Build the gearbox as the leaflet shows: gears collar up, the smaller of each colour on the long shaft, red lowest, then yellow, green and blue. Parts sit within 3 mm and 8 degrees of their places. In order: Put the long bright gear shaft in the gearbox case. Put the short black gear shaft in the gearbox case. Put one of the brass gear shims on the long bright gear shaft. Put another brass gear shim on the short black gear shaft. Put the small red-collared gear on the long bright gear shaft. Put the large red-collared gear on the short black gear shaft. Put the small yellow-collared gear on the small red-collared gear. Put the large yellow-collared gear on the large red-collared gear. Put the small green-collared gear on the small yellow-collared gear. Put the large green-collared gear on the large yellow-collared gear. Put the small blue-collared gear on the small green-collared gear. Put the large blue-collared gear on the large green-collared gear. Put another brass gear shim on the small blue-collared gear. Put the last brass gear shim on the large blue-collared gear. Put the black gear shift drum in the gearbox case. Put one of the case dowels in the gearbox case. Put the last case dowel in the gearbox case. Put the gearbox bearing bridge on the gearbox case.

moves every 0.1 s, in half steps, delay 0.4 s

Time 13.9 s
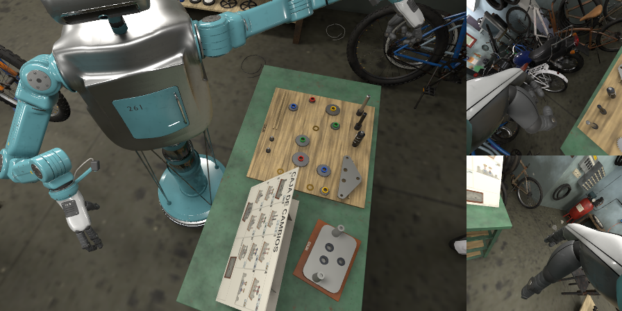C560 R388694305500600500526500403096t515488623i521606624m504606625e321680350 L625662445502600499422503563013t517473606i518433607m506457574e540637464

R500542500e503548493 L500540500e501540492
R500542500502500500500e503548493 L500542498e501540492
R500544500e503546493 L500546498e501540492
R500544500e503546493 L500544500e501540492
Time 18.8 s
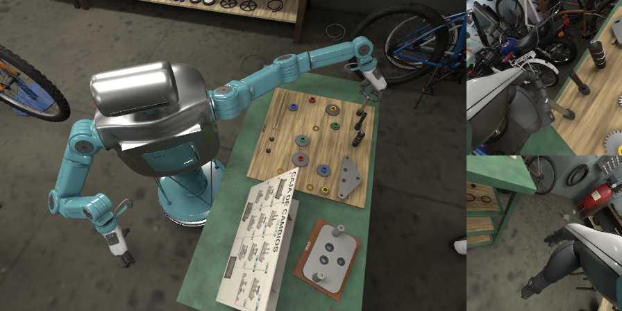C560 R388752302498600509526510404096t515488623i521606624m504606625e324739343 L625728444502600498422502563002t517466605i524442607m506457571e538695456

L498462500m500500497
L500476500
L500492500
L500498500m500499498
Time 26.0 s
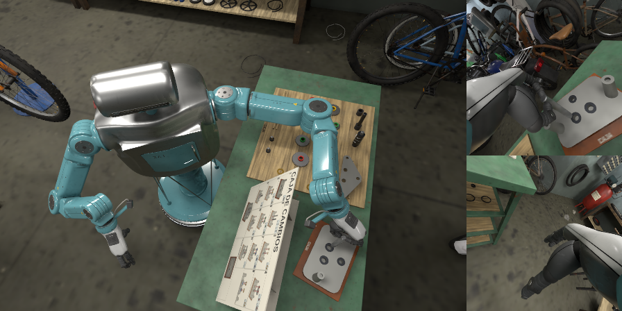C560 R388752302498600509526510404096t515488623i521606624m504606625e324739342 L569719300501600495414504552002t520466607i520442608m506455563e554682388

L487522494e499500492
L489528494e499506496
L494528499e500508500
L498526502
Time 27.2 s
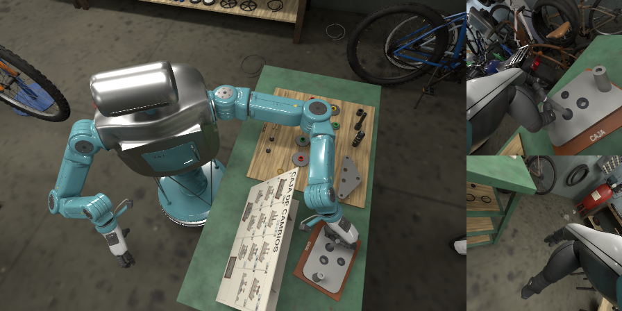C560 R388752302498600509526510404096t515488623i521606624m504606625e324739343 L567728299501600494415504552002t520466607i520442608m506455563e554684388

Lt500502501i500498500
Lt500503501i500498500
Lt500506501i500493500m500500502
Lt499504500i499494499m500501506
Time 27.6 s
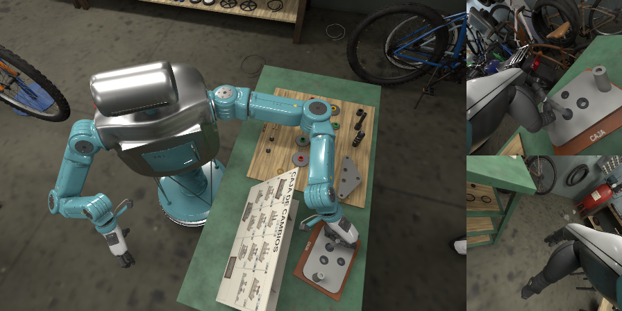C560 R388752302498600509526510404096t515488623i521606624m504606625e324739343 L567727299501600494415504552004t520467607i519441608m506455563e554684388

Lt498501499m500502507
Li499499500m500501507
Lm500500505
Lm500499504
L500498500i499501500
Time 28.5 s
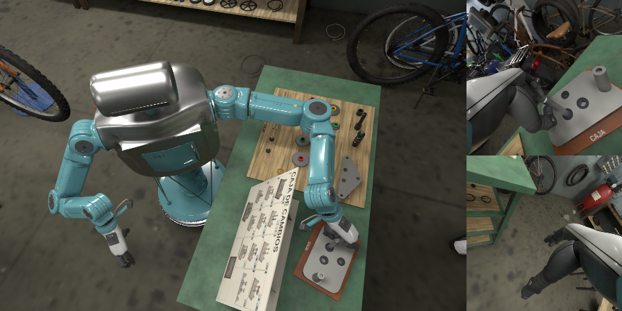C560 R388752302498600509526510404096t515488623i521606624m504606625e324739343 L567728299501600494415504552011t518472607i518434608m506457573e554684388

L530446570502506500500
L538466591500506500500
L544486602500508500500
L544496604502508500500
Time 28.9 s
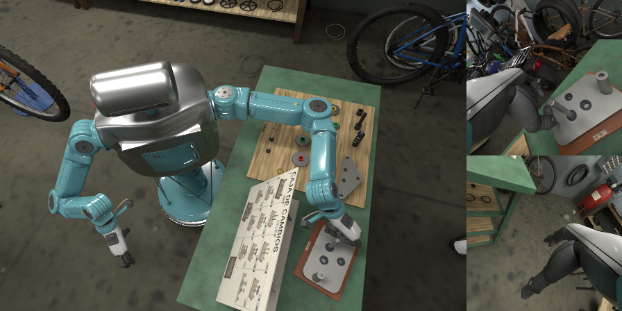C560 R388752302498600509526510404096t515488623i521606624m504606625e324739343 L568720301501600494415504553012t517472607i517434608m506456574e554682390

L544502604502508502500
L542506604502508502500
L543506606502508500500
L544506604502508500500e476518587
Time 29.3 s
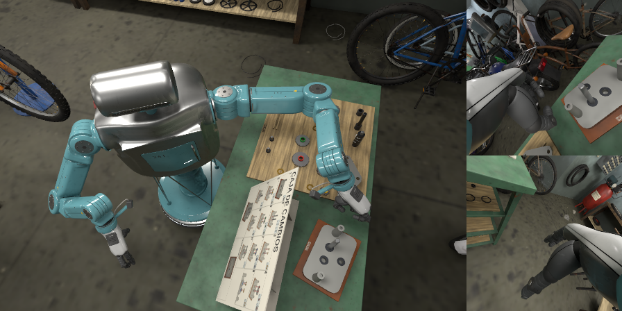C560 R388752303498600509526510404096t515488623i521606624m504606625e324739343 L575712319502600494418505557013t517473607i517433608m506456574e556682407

L544506604502508500500
L544508602500508500500
L542506604500506500500
L545506606502506500500e465518559
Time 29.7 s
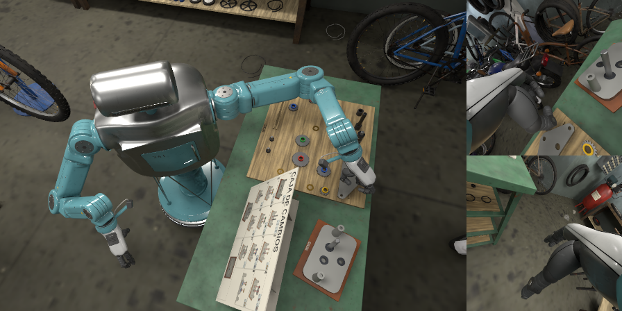C560 R388752302498600509526510404096t515488623i521606624m504606625e324739343 L585713341502600496422504562013t517473607i517433608m506456574e553684429

L544506604502508500500
L544508604502508500500
L544506604502508500500
L544506604502508500500e478512526
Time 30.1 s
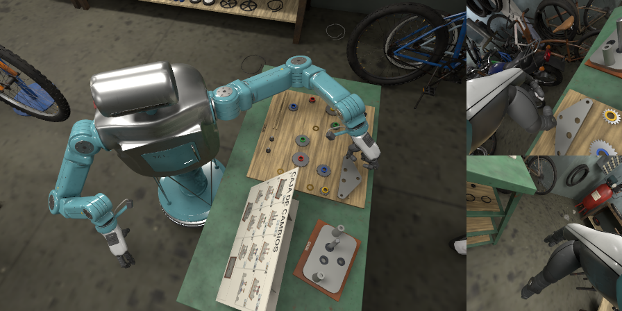C560 R388752303498600509526510404096t515488623i521606624m504606625e324739342 L594714364502600496425504566013t517473607i517433608m506456574e546687446

L544506604502508500500e485514517
L542508604502508500500e488510512
L542510602502508500500e495506505
L541510598502506500500
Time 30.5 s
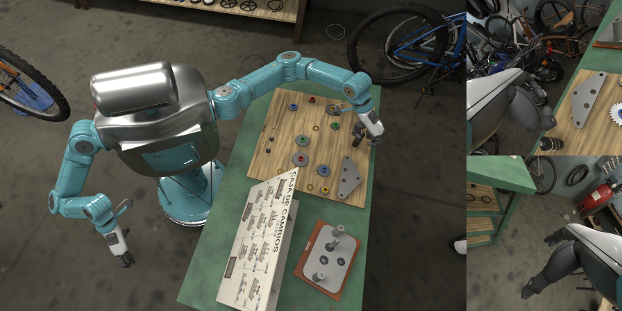C560 R388752303498600509526510404096t515488623i521606624m504606625e324739343 L603716386502600497429504571013t517473607i517433608m506456574e540690455

L537510585502506498500
L528512570502506498500
L521514551502504500500
L514514534502502500500
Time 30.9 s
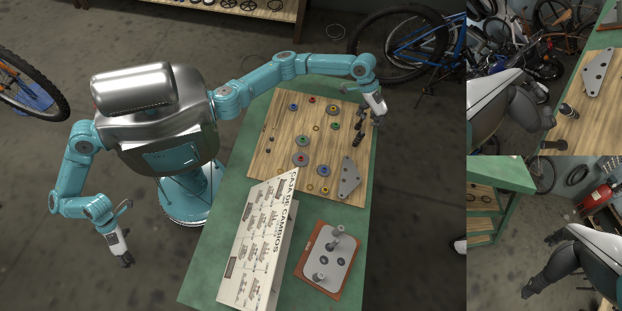C560 R388752303498600509526510404096t515488623i521606624m504606625e324739343 L613718408501600497434503575013t517473607i517433608m506456574e537693458

L509510515
hold
L500500500
hold
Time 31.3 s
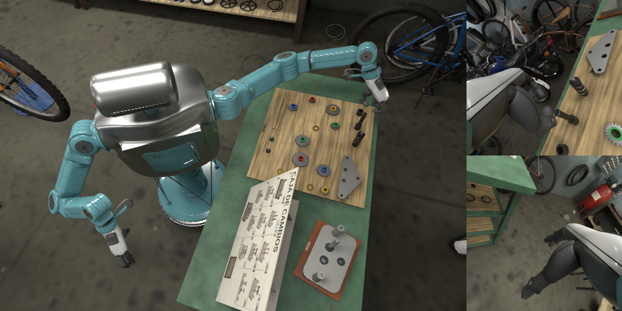C560 R388752303498600509526510404096t515488623i521606624m504606625e324739343 L619720424502600497437503577013t517473607i517433608m506456574e538692457

L498502500
L495516497
L493530495
L493540495
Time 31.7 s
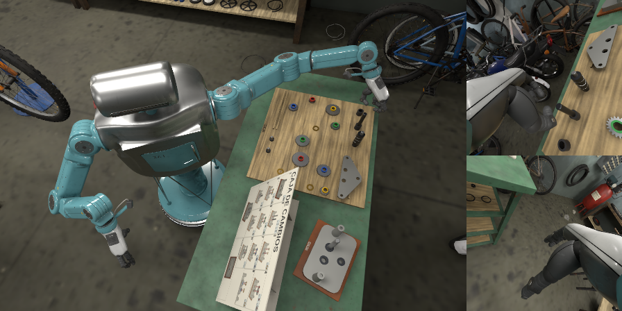C560 R388752302498600509526510404096t515488623i521606624m504606625e324739342 L620721426502600498437503578013t517473607i517433608m506456574e539692456

L495542497
L498534498
L500524500
L500512500
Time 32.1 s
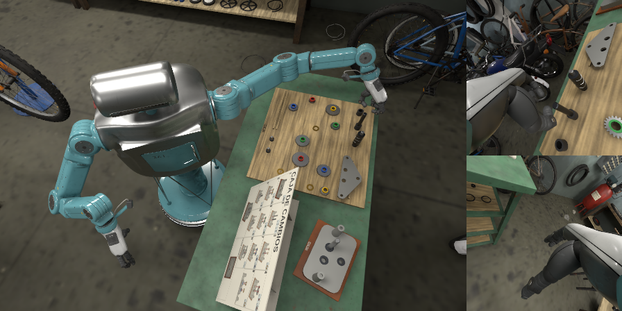C560 R388752302498600509526510404096t515488623i521606624m504606625e324739342 L619725425502600498437503578013t517473607i517433608m506456574e538694457

hold
hold
Lt500497500i500503500
Lt501495500i501505500
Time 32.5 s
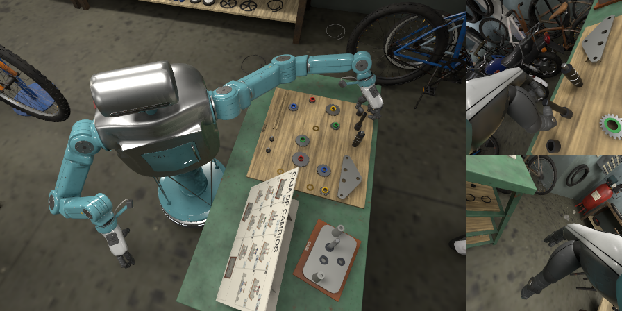C560 R388752302498600509526510404096t515488623i521606624m504606625e324739342 L619732425502600498437503578013t517473607i517433608m506456574e536697458

Li501505500
Li501505500
Li500505500
Lt500498500i500505500
Lt500500499i500503499
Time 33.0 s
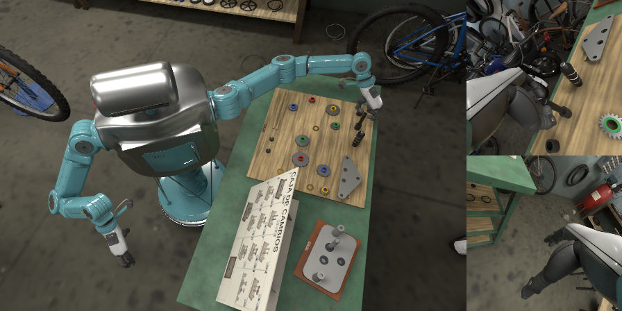C560 R388752302498600509526510404096t515488623i521606624m504606625e324739342 L619732425502600498437503578009t517470607i518436608m506456574e536697458

Lt501494496i502507495m500500498
Lt501488493i502512492m500500497
Lt501486492i502513492m500500497
Lt501485492i503515492m500500497
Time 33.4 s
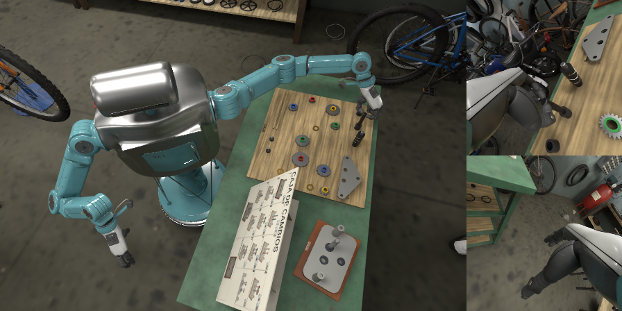C560 R388752302498600509526510404096t515488623i521606624m504606625e324739342 L619732425502600498437503577004t518468607i518441609m506456574e536697458

L500494500t501485492m500500497
L500486500t502485492i498515491m500500497
L500476500m500500497
L500468500
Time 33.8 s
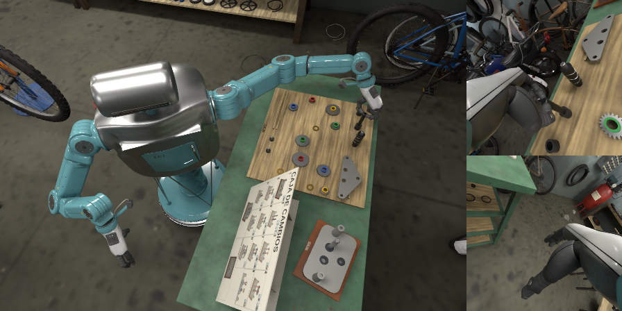C560 R388752302498600509526510404096t515488623i521606624m504606625e324739342 L619732425502600498437503578003t518467606i519442608m506456571e536697458

L500464500m500500497
L500464500
L500476500m500500497
L500490500
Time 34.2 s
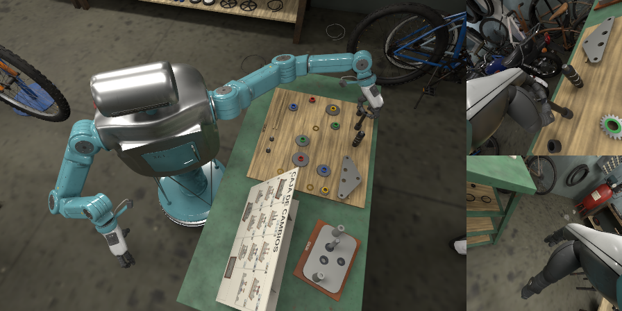C560 R388752302498600509526510404096t515488623i521606624m504606625e324739342 L619730425502600498437503578002t517466606i519442609m506456568e536696458

hold
Lm500499499
L498496498
L485486486500502500500
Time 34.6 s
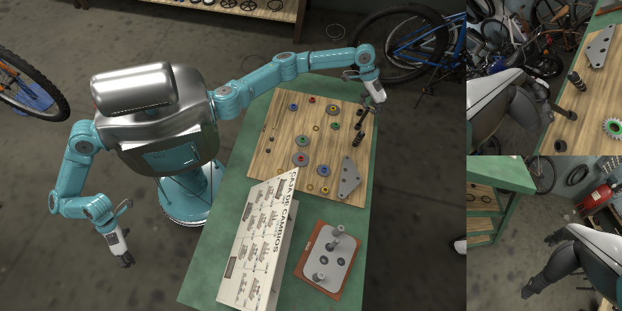C560 R388752302498600509526510404096t515488623i521606624m504606625e324739342 L619723425502600498437503578002t517466606i519442609m506456565e537693458

L470478469500506502500
L450476448500510502500
L435482430500512500500e483512517
L426486422498512500500
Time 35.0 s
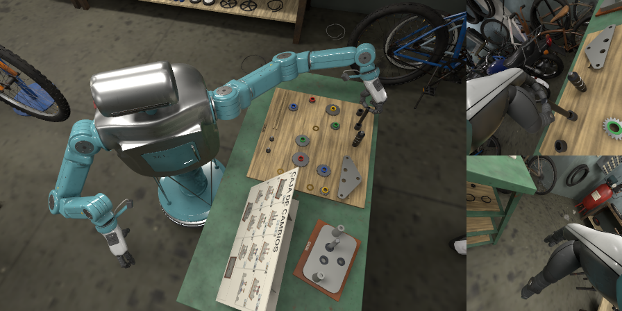C560 R388752302498600509526510404096t515488623i521606624m504606625e324739342 L618722425502600498437503578003t517466606i519442609m506455563e537693458

L423490418498514500500
L423494416498514502500
L423496416498514502500
L423494416498514502500e502506498
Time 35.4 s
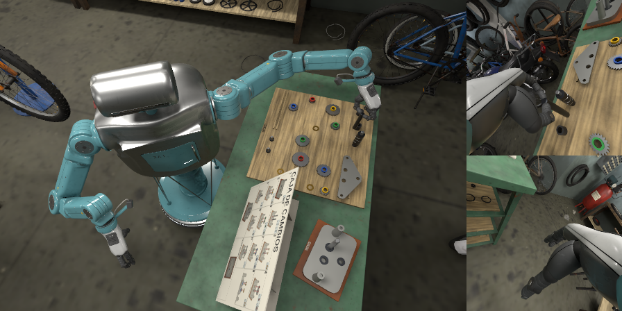C560 R388752303498600509526510404096t515488623i521606624m504606625e324739342 L607718412502600498443503582003t517466606i519442609m506455563e534694461

L423494416498514502500e512504488
L428494411498514502500
L433494408498514500500
L439496405498514500500
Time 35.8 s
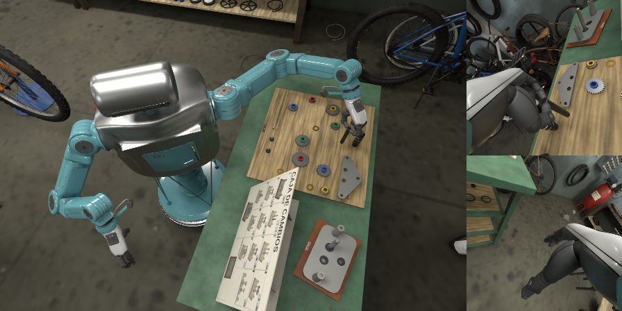C560 R388752302498600509526510404096t515488623i521606624m504606625e324739342 L591717395502600498451503587003t517466606i519442609m506455563e532695463

L445496402498514502500e542486452
L454494398498514502500e549486441
L462494395498514500500e551480428
L469494394498514500500e549474420
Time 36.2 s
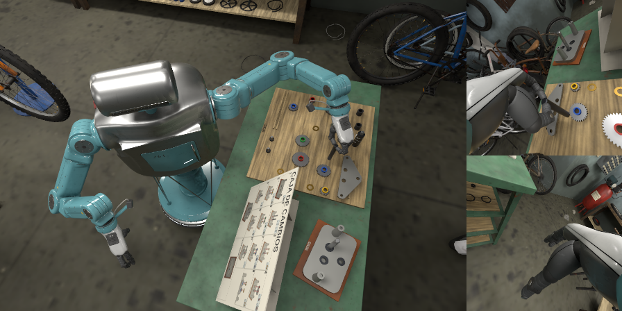C560 R388752302498600509526510404096t515488623i521606624m504606625e324739343 L576716376501600497460503592003t518466606i519442609m506455563e535694460

L475496391500512500500e546474413
L483494387500512500500t503485492i503516489
L489494388498514500500
L493494388498514500500
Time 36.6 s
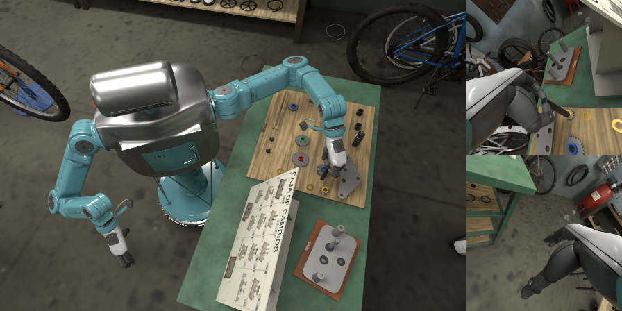C560 R388752303498600509526510404096t515488623i521606624m504606625e324739343 L566715354500600497470503595003t518466606i519442609m506455563e545690448

L495494389498514500500
L495496387498514498500
L495498389498512498500e502480396
L497504391498512500500e493482400
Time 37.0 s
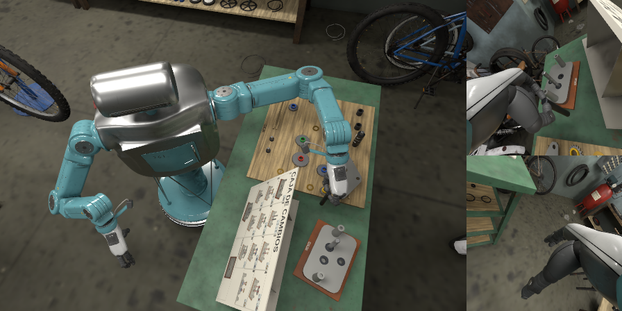C560 R388752302498600509526510404096t515488623i521606624m504606625e324739342 L563714330499600497479503598003t519467607i518442609m506455563e554685427

L498510395498512500500e487488399
L497522411498510498500
L498528431498508498500
L501530459498506498500
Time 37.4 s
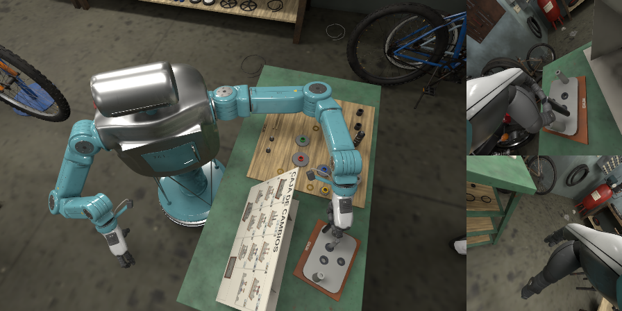C560 R388752302498600509526510404096t515488623i521606624m504606625e324739342 L561713306498600497489503599003t519467607i518442609m506455563e556681404

L503530481498504498500
L503520493
L500506498
hold
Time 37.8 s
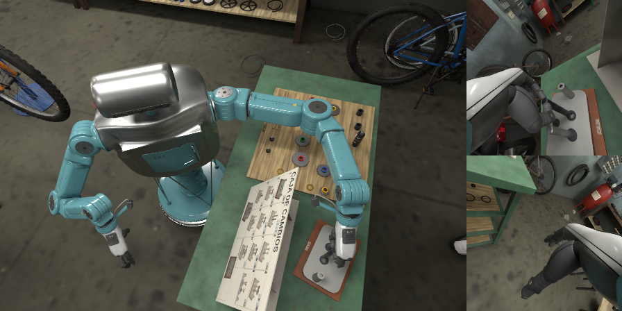C560 R388752302498600509526510404096t515488623i521606624m504606625e324739342 L560719288498600497496503600003t519467607i518442609m506455563e553680386

hold
hold
L501506504
L501512506
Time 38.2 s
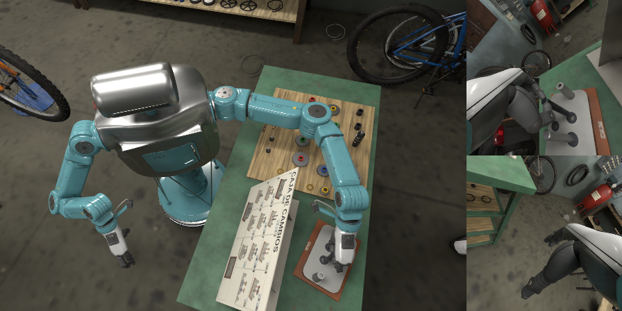C560 R388752302498600509526510404096t515488623i521606624m504606625e324739342 L560722287498600496497504600003t519467607i518442609m506455563e552682383

L501514508
L501508506
L501504504
hold
hold
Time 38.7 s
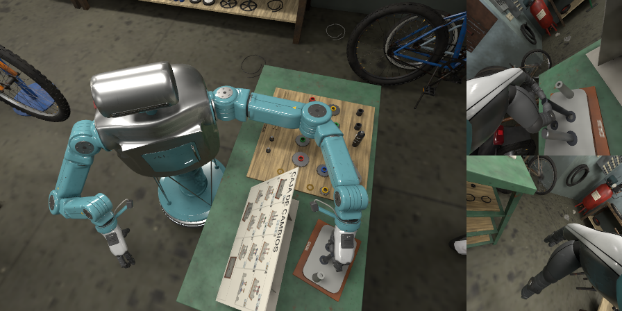C560 R388752302498600509526510404096t515488623i521606624m504606625e324739342 L560723287498600496497504600003t519467607i518442609m506455563e552682384

hold
L500506500
L500512500
L500516500t501485493
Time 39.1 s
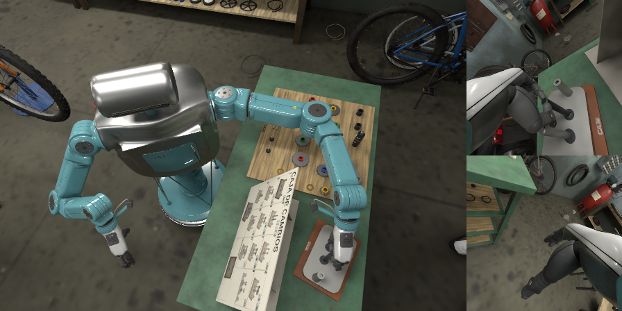C560 R388752302498600509526510404096t515488623i521606624m504606625e324739342 L561725288498600496497504600003t519467607i518442609m506455563e553683385

L500516498
L500516498
L498516498
L498512500
L500504500
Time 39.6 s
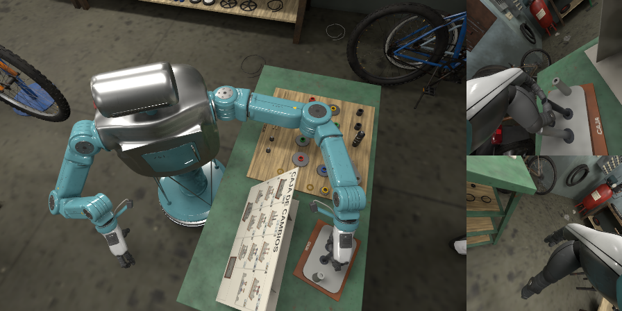C560 R388752302498600509526510404096t515488623i521606624m504606625e324739342 L561727288498600496497504600003t519467607i518442609m506455563e553683385

hold
hold
Lt500489495i503512492
Lt500496498i501505497
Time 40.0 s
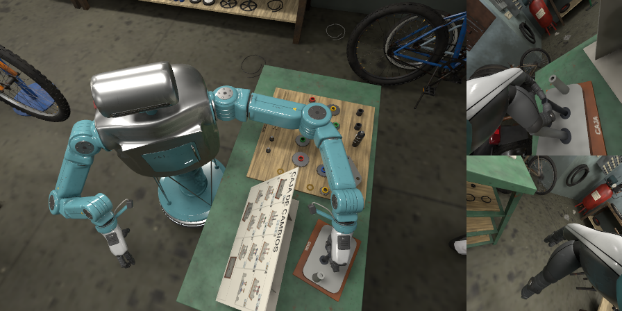C560 R388752302498600509526510404096t515488623i521606624m504606625e324739342 L560730288498600496497504600003t519467607i518442609m506455563e553685385

Lt500501500i499500500
Lt501502500i497499500
Lt500502500i499498500
L500500500t500502499i499497499
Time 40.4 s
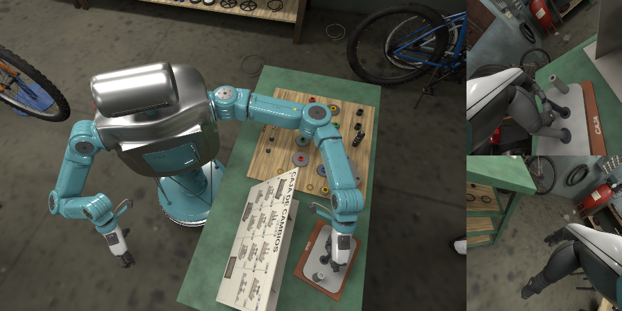C560 R388752302498600509526510404096t515488623i521606624m504606625e324739342 L560730288498600496497504600003t519467607i519442609m506455563e553685385

Lt500505500i499493499m500500502
Lt499505500m500501506
Lt499501500
Li500499500m500500506
